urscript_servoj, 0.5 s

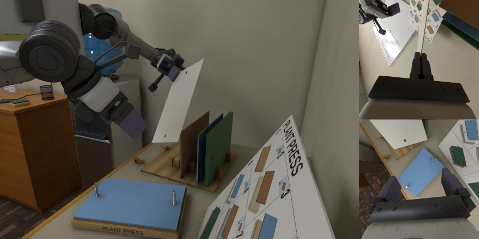R joints 62 17 -62 85 -97 73 -34, 560 45 245, -3 62 -79, 100 2 -2, 94. L joints -28 62 12 139 37 -21 55, 411 310 295, 85 -48 -21, 32 80 -51, 2. Torso joints 413. Base. Camera 959 -150 392, -72 62 -32, 65 76 0
servoj([1.0830, 0.2924, -1.0784, 1.4794, -1.6995, 1.2802, -0.5882]) # right
rq_move(0) # right
servoj([-0.4802, 1.0892, 0.2090, 2.4252, 0.6479, -0.3658, 0.9605]) # left
rq_move(251) # left
set_torso([0.413])
set_base([0.000, 0.000, 0.0000])

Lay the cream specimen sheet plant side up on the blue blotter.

servoj([1.0828, 0.2932, -1.0781, 1.4800, -1.6990, 1.2804, -0.5886]) # right
servoj([-0.3937, 0.9766, -0.0834, 2.4161, 0.2087, -0.2293, 0.5476]) # left
rq_move(255) # left
